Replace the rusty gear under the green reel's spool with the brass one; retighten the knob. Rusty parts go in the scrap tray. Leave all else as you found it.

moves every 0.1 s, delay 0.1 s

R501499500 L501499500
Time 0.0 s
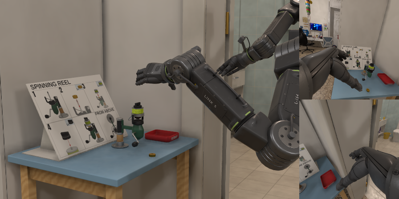C509 R571537665425566502501498600081t513490603i518589604m503590605r489590602l476588586e654471679 L504533553506556583591531472081t513510603i518411604m503411605r489410602l476412586e574563483

R502498500 L501497500
R502493500e500494500 L501493500e500494500
R502487500e500487500 L502486500e500487500
R501479500e499480500 L502479500e500479500
R501472500e501475500 L502472500e499474500
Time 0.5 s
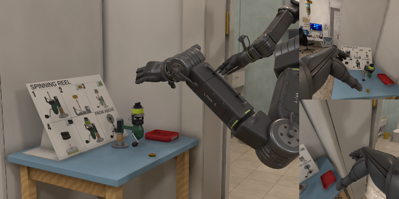C509 R571534665425566502501498600081t513490603i518589604m503590605r489590602l476588586e655468679 L504531553506556583591531472081t513510603i518411604m503411605r489410602l476412586e574560483

R501467500e502471499 L502467500e497470499
R502467500e503470499 L501466500e497470499
R502469500e502471499 L501468500e498471500
R502471500e500472500 L501471500e499472500
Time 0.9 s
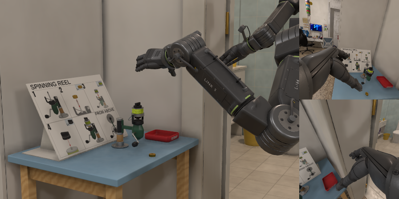C509 R571524665425566502501498600081t513490603i518589604m503590605r489590602l476588586e655458679 L504521553506556582591531472081t513510603i518411604m503411605r489410602l476412586e573550483

R501472500e499473500 L502472500e500472500
R501473500e499474501 L502473500e501473500
R501473500e499474500 L502472500e500473500
R502473500e500473500 L502472500e500473500
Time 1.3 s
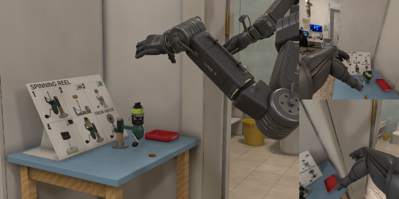C509 R571514665425566502501498600081t513490603i518589604m503590605r489590602l476588586e655450679 L504511553506556583591531472081t513510603i518411604m503411605r489410602l476412586e574541483

R502473500e500473500 L501472500e500473500
R502473500e499473500 L501473500e500473500
R501473500e499473500 L501473500e500473500
R501473500e499474500 L502473500e500473500
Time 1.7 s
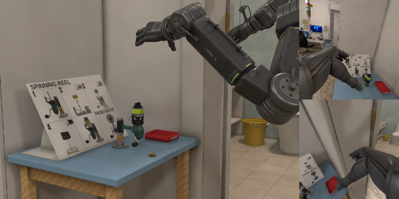C509 R571505665425566502501498600081t513490603i518589604m503590605r489590602l476588586e655441679 L504502553506556583591531472081t513510603i518411604m503411605r489410602l476412586e574533483

R501473500e499474500 L502473500e500474500
R502474500e500474500 L502473500e500474500
R502476500e498475501 L502475500e501475501
R502481500e496478502 L502480500e503478501
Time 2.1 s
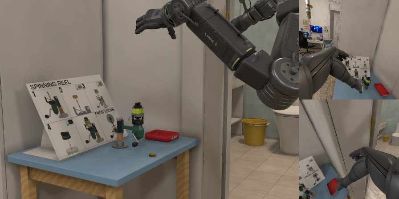C509 R571497665425566502501498600081t513490603i518589604m503590605r489590602l476588586e655432679 L504494553506556583591531472081t513510603i518411604m503411605r489410602l476412586e574524483

hold
hold
hold
L501498500
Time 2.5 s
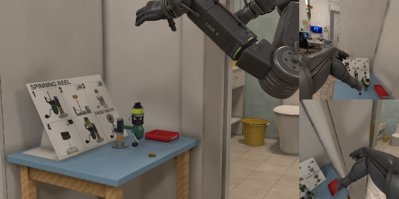C509 R571494665425566502501498600081t513490603i518589604m503590605r489590602l476588586e654429679 L504491553506556583591531472081t513510603i518411604m503411605r489410602l476412586e575521483

hold
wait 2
B501500497
B503501487
B508501470
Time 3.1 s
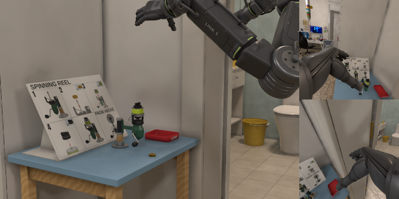C509 R572494666425566503502498600081t513490603i518589604m503590605r489590602l476588586e655429679 L503490555507556582590531471081t513510603i518411604m503411605r489410602l476412586e573521484

B512502453
B515502441
B517502434
B518502433
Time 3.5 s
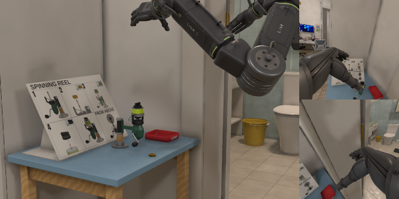C509 R582494678426566513516498599081t513490603i518589604m503590605r489590602l476588586e669429680 L499491578519556581586531459081t513510603i518411604m503411605r489410602l476412586e556520501

B516502438
B513501449
B509501463
B505501481
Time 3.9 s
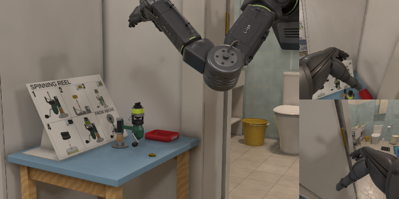C509 R597494691429566525532498595081t513490603i518589604m503590605r489590602l476588586e682429679 L498491607532556576577531445081t513510603i518411604m503411605r489410602l476412586e543521519

hold
hold
hold
hold
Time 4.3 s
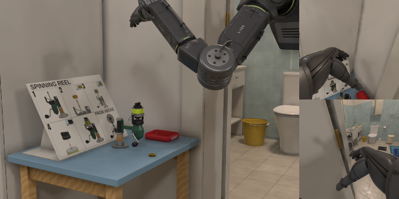C509 R599494692430566527534498594081t513490603i518589604m503590605r489590602l476588586e682429678 L498490609533556576576531443081t513510603i518411604m503411605r489410602l476412586e542521520

hold
hold
hold
hold
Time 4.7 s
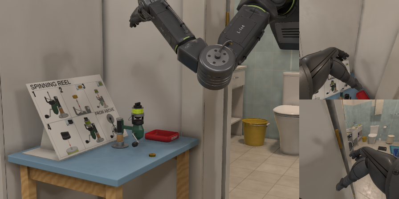C509 R599494693430566527534498594081t513490603i518589604m503590605r489590602l476588586e682429678 L498491610533556576576531443081t513510603i518411604m503411605r489410602l476412586e542521520

Lt501500500i500499500
Lt520487502i501492497m500496499r500499500
Lt544462495i502484491m500486497r499492497l499498499
Lt549438479i504471480m500470489r498483492l496496497
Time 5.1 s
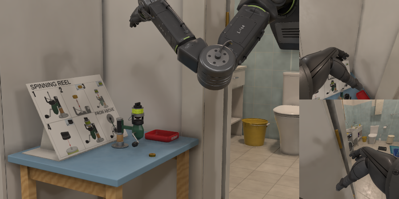C509 R599494692430566527534498594081t513490603i518589604m503590605r489590602l476588586e682429678 L498491609533556576576531443080t534498605i519405602m503405604r489408602l476412586e542521520

Lt525425463i504474479m500472487r497479489l493490492
Lt494437465i503484485m500480488r497479485l491485485
Lm500491492l494488488
Lt487486493i500498498m500494494r499495496l497496496
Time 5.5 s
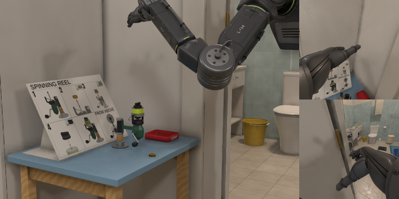C509 R599494692430566527534498594081t513490603i518589604m503590605r489590602l476588586e682429678 L498491609533556576576531443031t560423568i522382585m503376591r486384588l469401577e542521520

Lt493499501i496510509m500507505r500503503l499498498
Lt494512508i492538522m500546517r501530516l500510507
Lt488525510i492564521m501580499r504568506l506542512
Lt479534505i497563510m502575471r505577472l512564492
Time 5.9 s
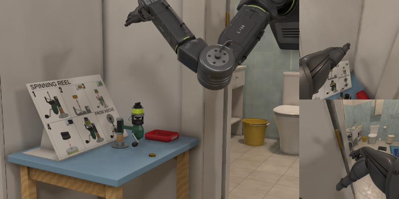C509 R599494692430566527534498594081t513490603i518589604m503590605r489590602l476588586e682429678 L498491610533556576576531443006t547422571i516405601m503403604r486400598l468405580e542521520

Lt476533496i500539500m502542458r504551456l512554469
Lt481524493i501516497r502517465
Lt490513496l504504480
Lt494506498r500500495
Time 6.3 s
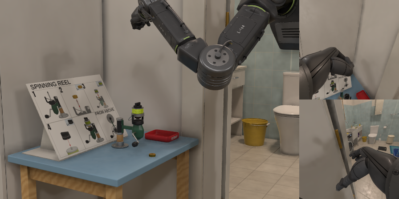C509 R599494692430566527534498594081t513490603i518589604m503590605r489590602l476588586e682429678 L498491609533556576576531443000t521460569i514456605m505463563r491466558l481468554e542521520

L501501500499500501500t497503499i500502500r500500498l500500496
L501507502495499505500i500501500
L501517505490498509500i500502500
L501529509487497512500i500502499
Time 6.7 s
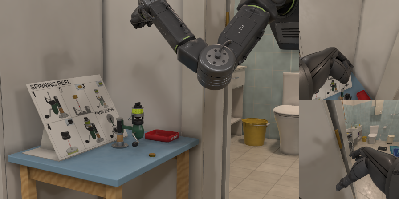C509 R599494692430566527534498594081t513490603i518589604m503590605r489590602l476588586e682429678 L498492610531559574576532443000t518463568i514458605m505463563r491466556l481468550e542520520

L500540512486497513500
L498549514486497514500
L498554516486497514500
L498557516486497514500i500499500
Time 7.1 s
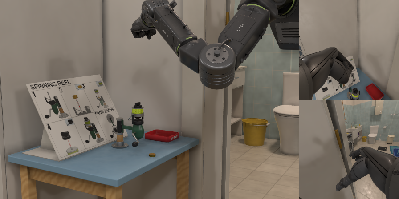C509 R599494692430566527534498594081t513490603i518589604m503590605r489590602l476588586e682429678 L497508614518575564573534440000t518463567i515462604m505463563r491466556l481468550e543520519

L498558516486497514500
L498559516486497514500i500499500
L498559517486497514500i500499500
L498559517486497514500
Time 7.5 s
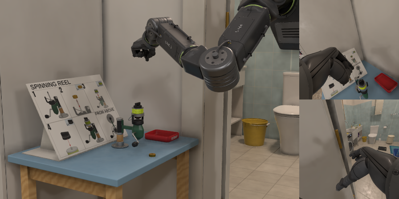C509 R599494692430566527534498594081t513490603i518589604m503590605r489590602l476588586e682429678 L495526619505585553570535437000t518463568i515462604m505463563r491466556l481468550e545523520

L498557517486497514500i500499500
L498553516485497514500
L499547514486496514500i500499500
L500536511486496514500
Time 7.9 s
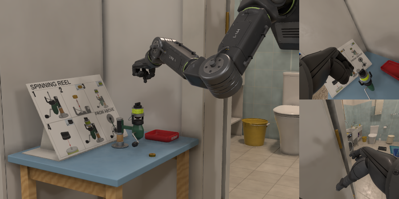C509 R599494692430566527534498594081t513490603i518589604m503590605r489590602l476588586e682429678 L493546624488592536566535433000t517463568i515463603m505463563r491466556l481468550e547529527

L501525508487497512500
L502513505491498508500i500499500
hold
hold
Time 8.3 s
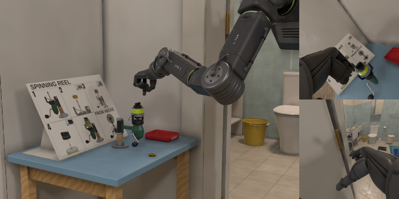C509 R599494693430566527534498594081t513490603i518589604m503590605r489590602l476588586e682429678 L493553626477594526564534431000t517463568i515463603m505463563r491466556l481468550e549533532

hold
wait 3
L501498499
hold
hold
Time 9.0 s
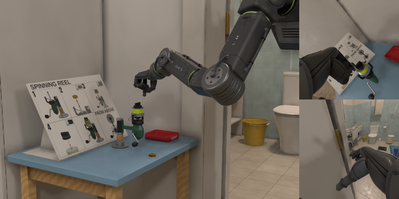C509 R599494692430566527534498594081t513490603i518589604m503590605r489590602l476588586e682429678 L493553626477594525564534431000t517463568i515463603m505463563r491466556l481468550e549533532

hold
L499505504
L497511510
L495518516500500501500
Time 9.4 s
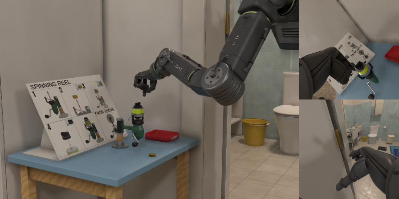C509 R599494692430566527534498594081t513490603i518589604m503590605r489590602l476588586e682429678 L492554627477594525564534431000t517463568i515463603m505463563r491466556l481468550e549534533

L494521518
L496520514
L498516508
L500510505
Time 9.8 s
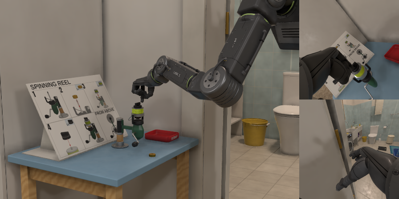C509 R599494693430566527534498594081t513490603i518589604m503590605r489590602l476588586e682429678 L490561632476594525564534431000t517464568i515463603m505463563r491466556l481468550e549536538

L501504505
L501501507
L500499508
L499499507
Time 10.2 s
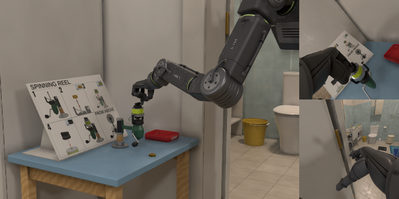C509 R599494692430566527534498594081t513490603i518589604m503590605r489590602l476588586e682429678 L490562635476594525564534431000t517464568i515463603m505463563r491466556l481468550e549537541

L499499507
L499499505
L499499505
L498499504
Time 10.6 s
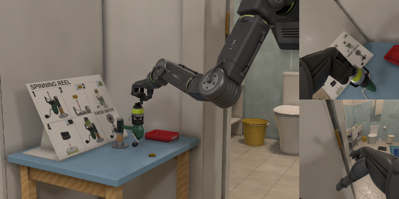C509 R599494692430566527534498594081t513490603i518589604m503590605r489590602l476588586e682429678 L490562637476594525564534431000t517464568i515464603m505463563r491466556l481468550e549537543

L497499504i499497501
L495499504
L494499504i499495502
L492499502
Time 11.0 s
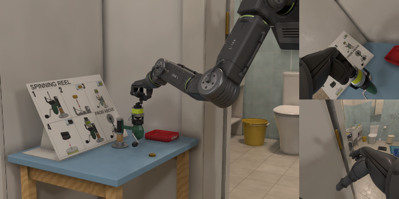C509 R599494692429566527534498594081t513490603i518589604m503590605r489590602l476588586e682429678 L488562638476594525564534431000t517464568i515465603m505463563r491466556l481468550e548537544

L492499500i499494502
L492499497i499493502
L493499495
L493499493i499494502
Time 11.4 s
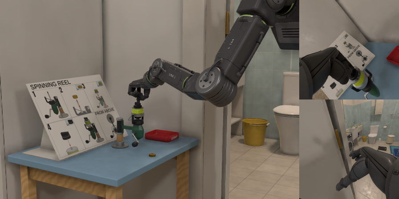C509 R599494693430566527534498594081t513490603i518589604m503590605r489590602l476588586e682429678 L486562638476594525564535431000t517464568i515463604m505463563r491466556l481468550e546536545

L494499491i498493502
L495499488i498493502
L497499487i498493502
L500499487
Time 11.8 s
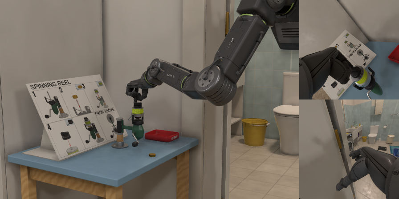C509 R599494693430566527534498594081t513490603i518589604m503590605r489590602l476588586e682429678 L485562636476594525564535431000t518463567i514456606m505463563r491466556l481468550e545535542

L502499487
L505499488i499499500
L506499490i500501500
L508500493i500503499
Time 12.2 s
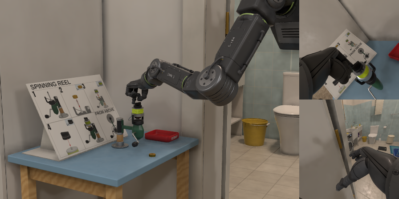C509 R599494692430566527534498594081t513490603i518589604m503590605r489590602l476588586e682429678 L485562632476594525564535431000t518463567i513451607m505463563r491466556l481468550e546535539

L509500495i500505499
L510499497i501507498
L510499499i501509498
L510499502i501509498
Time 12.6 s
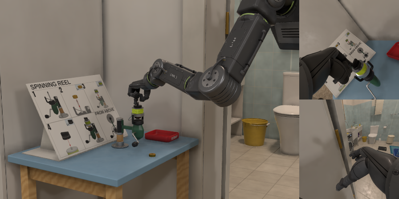C509 R599494692430566527534498594081t513490603i518589604m503590605r489590602l476588586e682429678 L488562631476594525564535431000t518463567i513451607m505463563r491466556l481468550e548535538

L509499505i501510497
L508499508
L507499510i501508498
L505499511i501507497
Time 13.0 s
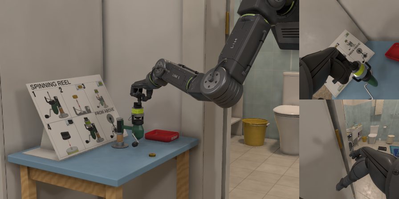C509 R599494692430566527534498594081t513490603i518589604m503590605r489590602l476588586e682429678 L490562633476594525564534432000t518463567i515462604m505463563r491466556l481468550e549537539

L503499512i501506497
L500498511
L498498511i500502499
L496499509i500501500
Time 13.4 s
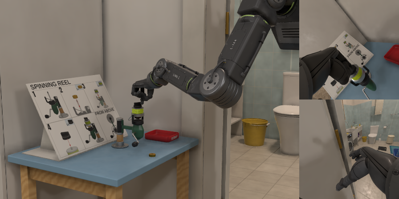C509 R599494692430566527534498594081t513490603i518589604m503590605r489590602l476588586e682429678 L490562636476594525564534431000t517464568i515466602m505463563r491466556l481468550e549537542

L495499507i500499500
L493499504
L492499502i499496502
L491499500i498492504
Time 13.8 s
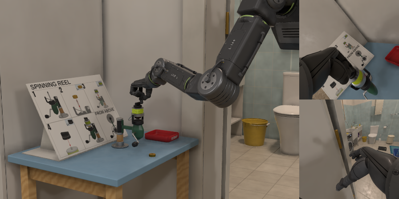C509 R599494692429566527534498594081t513490603i518589604m503590605r489590602l476588586e682429678 L488562638476594525564534431000t517463568i516470600m505463563r491466556l481468550e547537545

L491499498i498491504
L493499497i498493503
Li499494502
hold
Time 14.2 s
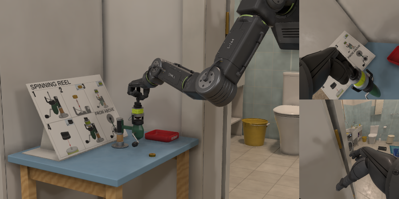C509 R599494693430566527534498594081t513490603i518589604m503590605r489590602l476588586e682429678 L486562638476594525564535431000t517464568i515464603m505463563r491466556l481468550e546536545

Li499494502
Li499494502
Li498493502
L498500497i498493502
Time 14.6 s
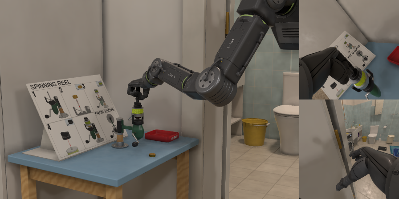C509 R599494693429566527534498594081t513490603i518589604m503590605r489590602l476588586e682429678 L486562638476594525564535431000t518463568i515462604m505463563r491466556l481468550e546536545

L496500494i498492502
L495500491i498492502
L496500489
L498500488i498494502
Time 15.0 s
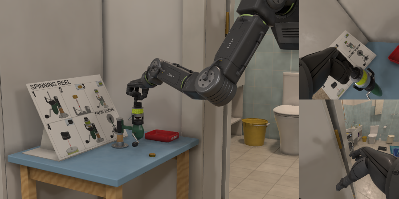C509 R599494693430566527534498594081t513490603i518589604m503590605r489590602l476588586e682429678 L485562637476594525564535431000t518463567i514457605m505463563r491466556l481468550e546536543

L500499488i499496501
L502499488
L504499488i500503499
L506499490i500505499
